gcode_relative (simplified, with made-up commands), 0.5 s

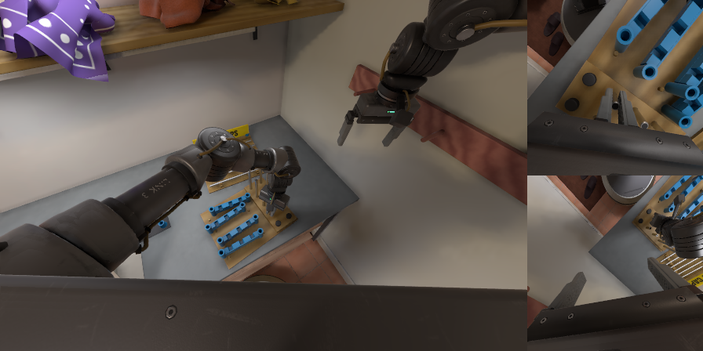R 495 -255 440, 0 0 -100, 0 100 0, 110. L 452 -19 58, -23 13 -97, 50 87 0, 11. Base. Head 1 54. Camera 144 2 776, 57 1 -82, 2 -100 0

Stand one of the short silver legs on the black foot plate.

T2 G91 G1 X0.6 Y1.4 Z29.3 A0.2 B0.0 C-0.3 S0.3
